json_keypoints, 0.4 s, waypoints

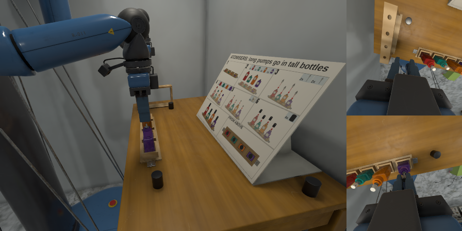R 329 -124 131, 0 0 -100, -5 -100 0, 12. L 354 237 192, 0 0 -100, 8 -100 0, 27. Base. Camera 341 -562 315, 14 91 -40, 98 -18 -5
{"right": {"points": [329.8, -123.6, 251.4, 330.3, -108.0, 131.4, 328.7, -139.8, 131.5]}, "left": {"points": [354.1, 237.0, 311.9, 356.2, 213.5, 191.9, 352.6, 260.2, 191.8]}, "base": [0.0, 0.0, 0.000]}

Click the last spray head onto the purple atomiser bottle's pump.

{"right": {"points": [330.0, -123.4, 238.1, 330.6, -113.7, 118.1, 329.5, -133.6, 118.2]}, "left": {"points": [353.9, 237.1, 311.8, 356.2, 213.4, 191.9, 353.0, 260.1, 191.8]}, "base": [0.1, -0.2, 0.000]}
